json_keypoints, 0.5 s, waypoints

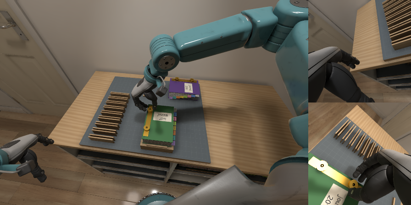R 449 -127 132, -18 -24 -95, 60 74 -30, 23, tips 15 28 125, 24 66 125, 6 66 125. L 411 237 101, -8 0 -100, -100 0 8, 96, tips 15 12 123, 21 -106 124, 4 -106 125. Base. Head -23 50. Camera 175 -30 509, 59 -25 -77, -39 -92 0
{"right": {"points": [470.8, -98.4, 246.4, 436.3, -143.2, 138.4, 462.0, -111.3, 125.5], "thumb": [15.2, 27.8, 124.6], "index": [24.0, 65.7, 125.3], "middle": [6.4, 65.7, 124.9]}, "left": {"points": [420.7, 236.7, 221.0, 353.0, 236.8, 106.2, 468.6, 236.9, 96.6], "thumb": [15.2, 12.0, 123.1], "index": [21.2, -105.7, 124.2], "middle": [4.1, -106.2, 125.3]}, "base": [0.0, 0.0, 0.000], "head": [-0.405, 0.880]}

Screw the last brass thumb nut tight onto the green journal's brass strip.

{"right": {"points": [429.2, -92.7, 244.8, 455.9, -146.0, 138.5, 438.1, -109.8, 124.5], "thumb": [15.4, 28.6, 124.1], "index": [23.9, 66.2, 125.2], "middle": [6.4, 66.0, 125.0]}, "left": {"points": [420.6, 236.6, 221.2, 353.0, 236.7, 106.4, 468.6, 236.8, 96.9]}, "base": [-0.1, -0.2, 0.000], "head": [-0.403, 0.880]}
